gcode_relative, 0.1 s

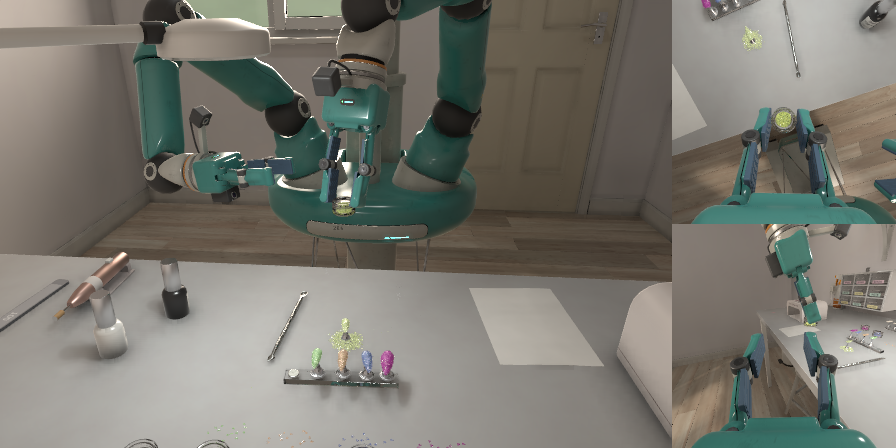R 505 -122 119, 34 93 14, 94 -34 0, 46. L 607 -9 125, 32 -12 -94, -35 -94 0, 29. Camera 1162 48 331, -91 -11 -41, -11 99 -2

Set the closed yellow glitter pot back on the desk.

T2 G91 G1 X17.2 Y12.8 Z-7.9 A-0.4 B0.0 C2.0 S0.0
